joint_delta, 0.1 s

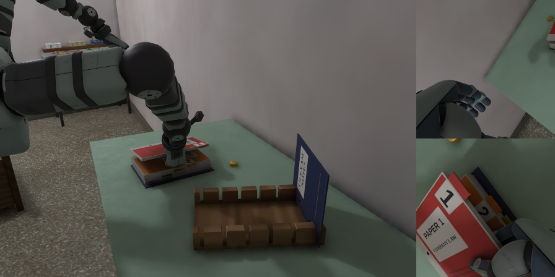R joints 103 31 49 103 13 -10 73, 489 4 75, 5 98 -21, 12 -21 -97, 3, tips 12 31 105, 17 47 105, 3 46 105, -11 44 102. L joints 170 22 -32 107 -18 -28 -42, 466 401 278, -1 1 -100, -96 26 1, 50, tips 13 -8 105, 18 -70 105, 3 -71 105, -10 -71 102. Torso joints 673. Base. Camera 171 -893 488, 41 83 -37, 89 -46 -4

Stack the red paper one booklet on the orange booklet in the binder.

R522470494498542505525497t499516494i500490496m500496498r500498499 L500500500500500500500501t500500500i500500500m500500500r500500500 B500500500
